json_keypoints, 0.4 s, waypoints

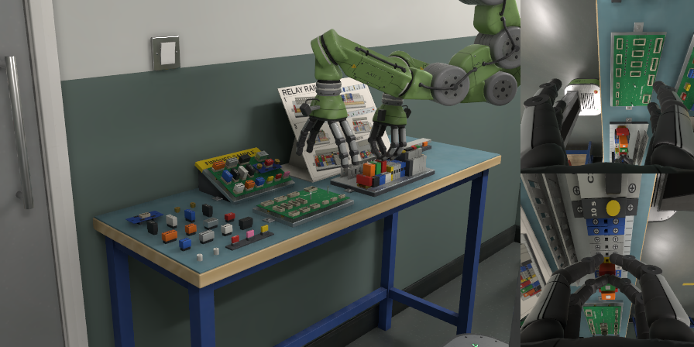R 332 186 89, 2 11 -99, -100 2 -1, 7, tips 18 -12 147, 18 11 146, -18 8 145, -18 -6 144. L 277 516 165, 0 0 -100, 100 -4 0, 126, tips 18 74 147, 18 -74 147, -18 -74 147, -18 74 147. Base. Camera -623 1595 545, 69 -66 -29, -69 -72 -1
{"right": {"points": [329.8, 172.7, 208.2, 345.3, 186.2, 89.2, 318.3, 186.7, 88.8], "thumb": [18.4, -11.9, 146.6], "index": [18.4, 11.1, 146.4], "middle": [-18.4, 8.1, 145.0], "ring": [-18.4, -6.3, 144.1]}, "left": {"points": [276.1, 515.7, 284.9, 349.7, 512.8, 165.2, 203.7, 519.3, 164.6], "thumb": [18.4, 74.0, 146.6], "index": [18.4, -74.1, 146.5], "middle": [-18.4, -74.1, 146.5], "ring": [-18.4, 74.1, 146.5]}, "base": [0.0, 0.0, 0.000]}

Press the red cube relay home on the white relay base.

{"right": {"points": [339.7, 156.1, 228.5, 361.1, 165.5, 109.0, 319.3, 166.3, 108.9], "thumb": [18.4, -18.6, 146.6], "index": [18.4, 19.2, 146.4], "middle": [-18.4, 26.4, 148.2], "ring": [-18.4, -28.3, 149.0]}, "left": {"points": [279.8, 519.5, 282.6, 353.0, 516.3, 162.7, 207.0, 522.8, 162.5]}, "base": [0.0, 0.2, 0.000]}
